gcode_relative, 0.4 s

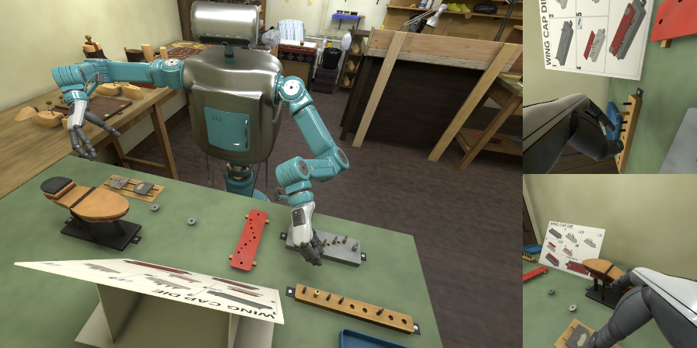R 492 -264 1045, -5 57 -82, 100 9 0, 96, tips 15 -12 123, 21 106 124, 4 106 125. L 613 423 939, 12 66 -74, -99 8 -9, 9, tips 15 -30 124, 15 -64 126, 6 -44 72. Base. Camera 953 332 1478, -73 -16 -66, -26 97 6

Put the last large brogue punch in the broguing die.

T2 G91 G1 X58.5 Y6.4 Z-15.2 A0.3 B0.0 C8.3 S9.0
T2 M100 (middle) 0.3 0.3 1.9
